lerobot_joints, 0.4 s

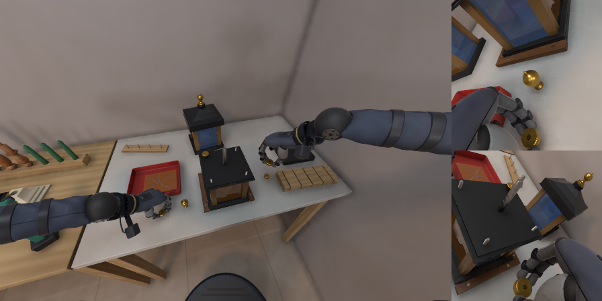R joints 117 57 -119 121 89 -41 17, 476 -152 194, 0 0 -100, 66 75 0, 18, tips 15 31 124, 24 64 125, 6 64 125, -10 43 56, -22 42 51. L joints 87 78 -125 131 39 -31 38, 378 243 15, 0 1 -100, -78 63 1, 18, tips 15 -30 123, 24 -63 125, 6 -63 124, -10 -40 64, -21 -39 58. Torso joints 695. Base. Head 0 45. Camera 132 0 589, 71 0 -70, 0 -100 0
{"right_j1.pos": 116.9, "right_j2.pos": 56.9, "right_j3.pos": -119.4, "right_j4.pos": 121.5, "right_j5.pos": 88.8, "right_j6.pos": -41.2, "right_j7.pos": 16.7, "right_grip.pos": 18, "right_thumb_x.pos": 14.9, "right_thumb_y.pos": 31.4, "right_thumb_z.pos": 123.8, "right_index_x.pos": 23.8, "right_index_y.pos": 64.1, "right_index_z.pos": 125.1, "right_middle_x.pos": 6.0, "right_middle_y.pos": 64.1, "right_middle_z.pos": 124.6, "right_ring_x.pos": -9.7, "right_ring_y.pos": 42.6, "right_ring_z.pos": 55.8, "right_little_x.pos": -21.9, "right_little_y.pos": 41.7, "right_little_z.pos": 51.1, "left_j1.pos": 87.2, "left_j2.pos": 77.9, "left_j3.pos": -124.7, "left_j4.pos": 130.7, "left_j5.pos": 38.5, "left_j6.pos": -30.5, "left_j7.pos": 38.0, "left_grip.pos": 19, "left_thumb_x.pos": 14.6, "left_thumb_y.pos": -30.4, "left_thumb_z.pos": 123.4, "left_index_x.pos": 23.8, "left_index_y.pos": -63.1, "left_index_z.pos": 125.1, "left_middle_x.pos": 6.1, "left_middle_y.pos": -63.2, "left_middle_z.pos": 124.3, "left_ring_x.pos": -10.2, "left_ring_y.pos": -40.0, "left_ring_z.pos": 64.0, "left_little_x.pos": -21.3, "left_little_y.pos": -39.0, "left_little_z.pos": 57.8, "t1.pos": 694.7, "forward.pos": 0.0, "left.pos": 0.0, "turn_left.pos": 0.0, "pan.pos": 0.1, "tilt.pos": 44.8}

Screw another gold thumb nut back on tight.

{"right_j1.pos": 109.8, "right_j2.pos": 54.1, "right_j3.pos": -109.3, "right_j4.pos": 110.8, "right_j5.pos": 119.3, "right_j6.pos": -50.2, "right_j7.pos": -33.5, "right_grip.pos": 3, "right_thumb_x.pos": 16.9, "right_thumb_y.pos": 47.5, "right_thumb_z.pos": 118.8, "right_index_x.pos": 22.3, "right_index_y.pos": 54.4, "right_index_z.pos": 122.1, "right_middle_x.pos": 5.6, "right_middle_y.pos": 57.3, "right_middle_z.pos": 121.7, "right_ring_x.pos": -9.9, "right_ring_y.pos": 42.3, "right_ring_z.pos": 55.7, "right_little_x.pos": -21.4, "right_little_y.pos": 41.4, "right_little_z.pos": 51.3, "left_j1.pos": 87.0, "left_j2.pos": 77.8, "left_j3.pos": -124.7, "left_j4.pos": 130.6, "left_j5.pos": 38.3, "left_j6.pos": -30.4, "left_j7.pos": 38.1, "left_grip.pos": 2, "left_thumb_x.pos": 17.6, "left_thumb_y.pos": -50.7, "left_thumb_z.pos": 116.8, "left_index_x.pos": 21.5, "left_index_y.pos": -51.2, "left_index_z.pos": 121.4, "left_middle_x.pos": 5.5, "left_middle_y.pos": -53.9, "left_middle_z.pos": 120.7, "left_ring_x.pos": -10.1, "left_ring_y.pos": -39.9, "left_ring_z.pos": 59.6, "left_little_x.pos": -20.5, "left_little_y.pos": -39.9, "left_little_z.pos": 54.0, "t1.pos": 695.6, "forward.pos": 0.1, "left.pos": 0.0, "turn_left.pos": 0.0, "pan.pos": 0.1, "tilt.pos": 44.9}
